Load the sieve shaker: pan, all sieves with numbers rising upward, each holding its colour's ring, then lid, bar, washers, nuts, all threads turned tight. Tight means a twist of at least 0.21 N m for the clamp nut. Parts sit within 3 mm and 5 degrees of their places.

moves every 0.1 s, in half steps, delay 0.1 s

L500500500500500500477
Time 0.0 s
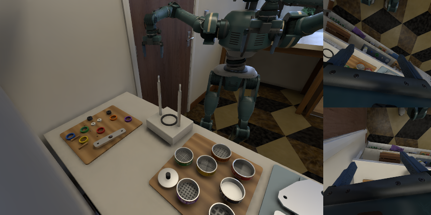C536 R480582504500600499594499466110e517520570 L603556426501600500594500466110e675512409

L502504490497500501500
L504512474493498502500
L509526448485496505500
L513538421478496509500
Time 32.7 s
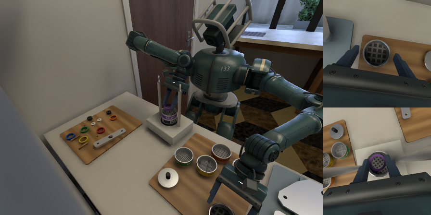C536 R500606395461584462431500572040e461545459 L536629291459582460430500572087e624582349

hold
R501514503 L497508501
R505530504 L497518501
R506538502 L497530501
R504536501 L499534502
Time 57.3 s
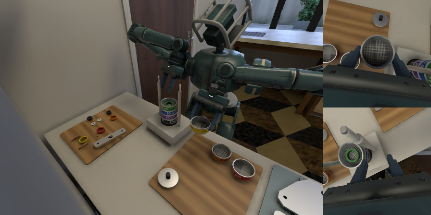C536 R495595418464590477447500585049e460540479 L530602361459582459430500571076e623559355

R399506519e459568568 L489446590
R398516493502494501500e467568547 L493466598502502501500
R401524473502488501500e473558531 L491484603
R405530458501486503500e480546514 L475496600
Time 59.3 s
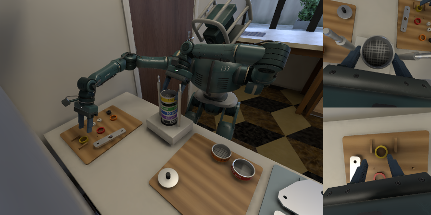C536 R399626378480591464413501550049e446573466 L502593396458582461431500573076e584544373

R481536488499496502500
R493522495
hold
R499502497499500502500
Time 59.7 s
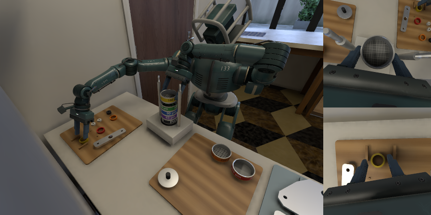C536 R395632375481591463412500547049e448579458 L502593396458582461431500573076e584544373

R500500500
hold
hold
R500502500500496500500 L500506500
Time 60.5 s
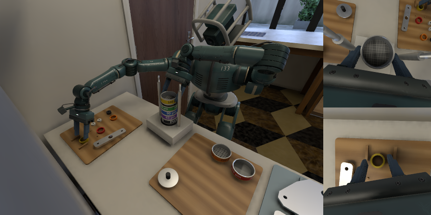C536 R395633375483591461408500540049e447579459 L502596396458582461431500573076e584545372

R500522500500490500500 L500512500
R500526500 L500510500
R501522498 L500508500
R502514501
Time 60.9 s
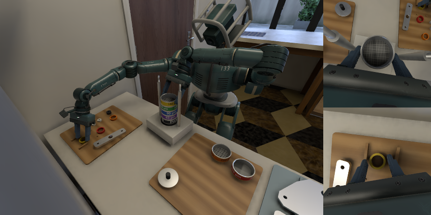C536 R395637375486591460406500534049e447582458 L502598396458582461431500573076e583546372

hold
hold
R498498499500500500486 L500504500500500500510
L500504500500500500506
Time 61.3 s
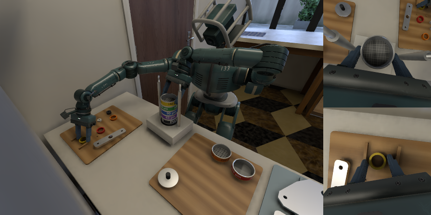C536 R395638375485591460406500534049e447583458 L502598396458582460431500573076e583546372

hold
hold
hold
R500500500500500500493
R500500500500500500504
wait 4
R500484500 L506486507
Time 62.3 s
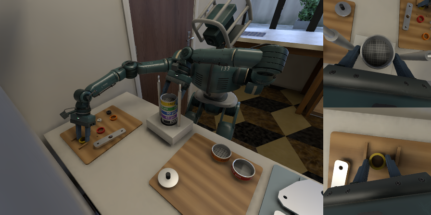C536 R395638375486591460406500534041e447583458 L502599396458582460431500573082e583546372

R506466502 L516474515
R523452513500504500500 L538472525
R542448524500508500500 L555476525e533474502
R563450537500510500500 L564484501
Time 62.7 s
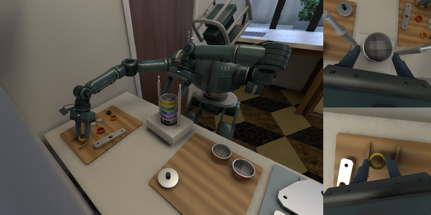C536 R397632376485591461406500535041e447579461 L506594399458582460431500573082e586544372

R580454543501512498500e492460583 L566494472
R587458548501512498500e497466580 L570504445503498499500
R589458548501512498500 L571510431503498499505
R586456550501514498500 L568526423500496500500
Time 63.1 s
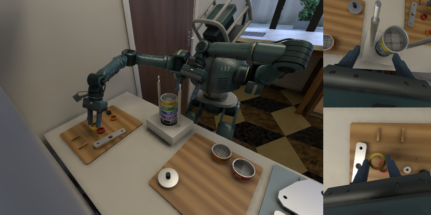C536 R412622385481590462410499543041e445571479 L520593394458582460431500572082e599543367

R586456550501514498500 L561540423498496499500
R587456548501514498500 L558552426499496497500
R587456548501514498500 L554556426501494498500e576544475
R586456550503514499500 L551558427500494500500
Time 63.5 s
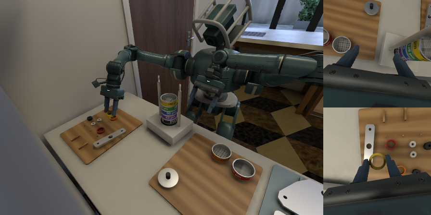C536 R431612396477590463415500553041e445569492 L534601378459582459429500571087e618552358

R584456549501512498500 L551558427498494499500
R584456549501512498500e509484521 L554560426500494500500
R586456550503514499500e510478514 L553560428500494500500
R587456548503514499500e510474508 L549560433500494500500
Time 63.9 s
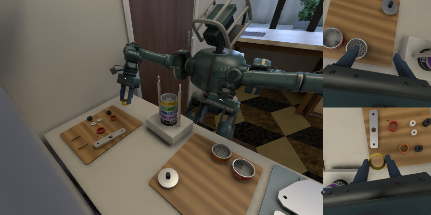C536 R449603407474590465421500561041e447567499 L545614362461582458426500568087e635563355

R587456548501514498500e512468502 L541560443498494499500
R589454548503514499500 L526552465
R590458545503512497500 L509540486
R596468530501508496500 L501522496
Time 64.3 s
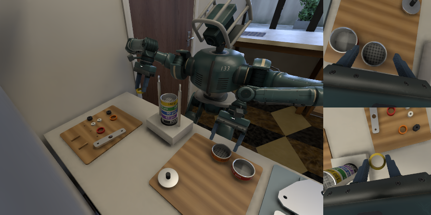C536 R468593418470590469428500569041e449560500 L554626351463582456424500565087e646573355

R603478511501506498500e529432462
R604488486e538420439
R600496463e545420421
R587500439e548430407
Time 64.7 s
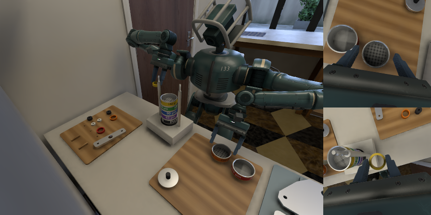C536 R489588421468590470431500573041e455547492 L554629350463582456424500565087e646575355

R574500423e550446401
R541502413e540470412
R509504414e524490432
R489504434
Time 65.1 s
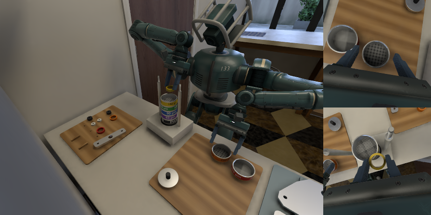C536 R504588406469590471431500573041e465535473 L554629350463582456424500565087e646574355

R482502457
R487502478
R495500492
hold
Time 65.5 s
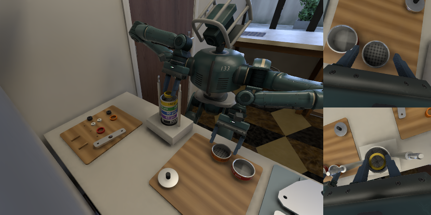C536 R501589396470591471431500572041e465536467 L554629350463582456424500565087e646574355

R501500498
hold
hold
hold
R502500501
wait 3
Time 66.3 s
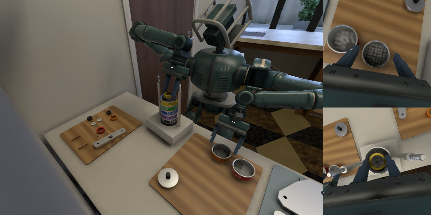C536 R501589396470591470431500572041e466536467 L554629350463582456424500565087e646574355

R501510498 L501508503
R503522499 L503518503
R501528498 L503528503
R500528500 L502532501
R499526502 L500530500
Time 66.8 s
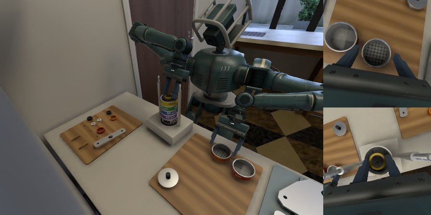C536 R501593395470591470431500572041e465537466 L554632351463582456424500565087e646576355

R500520500 L500524500e499504497
L500512500
hold
hold
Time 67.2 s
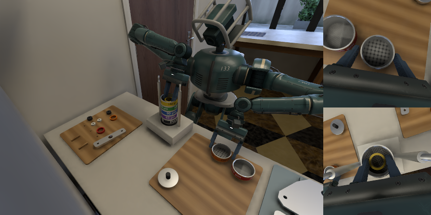C536 R501597396469591470431500572041e465538465 L554637351463582456424500565087e645578354

R500502500500500500510 L500500500500500500483
hold
hold
R500500500500500500496
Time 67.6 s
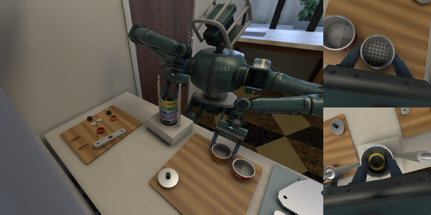C536 R501597396469591470431500572047e465538465 L554637351463582456424500565077e645578354

hold
L500500500500500500492
hold
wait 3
R500484500 L500482500
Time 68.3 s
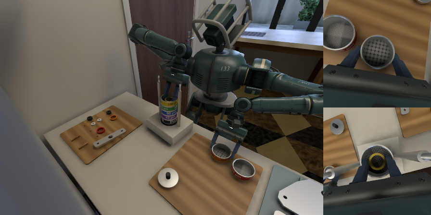C536 R501597396469591470431500572043e465538465 L554637351463582456424500565076e646578354

R500470500 L500460500
R507464509500502500500 L500430500
R514468520500506500500 L500406500
R522478543500510500500e516478521 L495394507e501448513
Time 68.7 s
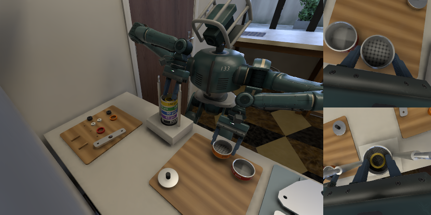C536 R502592396469591471431500573043e465537466 L554629351463582456424500565076e647574355

R522488562502516501500e513478533 L490392515500498500500e489442513
R493496574500520500500e494494549 L480396531500496500500e469440508
R458500576501522498507e473514567 L470406546500496500500e453438506
R429508569501522498500e459534574 L457424563500494500500e433434507
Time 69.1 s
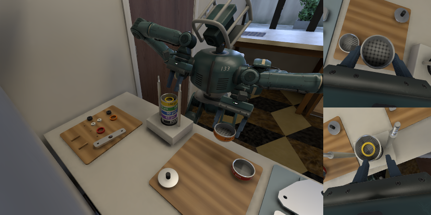C536 R504589408466590474440500580043e467533473 L552606354463582456423500564076e644563358

R412518557502522501500e454550570 L452440576500492500500
R404530532502518501500e457558557 L447456585500492500500
R401538512502516501500e460560543 L443466588500492500500
R399542500502514501500e464558533 L441472589502492501500
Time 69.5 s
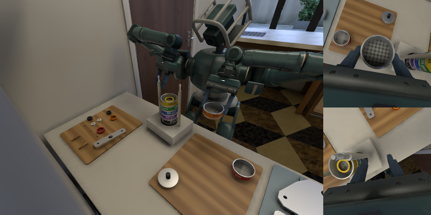C536 R487592420463591480453500588050e457543488 L542592370466582454420500560076e628549361

R399542496500512500500e471556532 L439474588502494501500
R400542494499510502500 L435478587500500500500
R400544494499510502500 L430486585500508500500
R400544494499512502500 L422494575499516502500
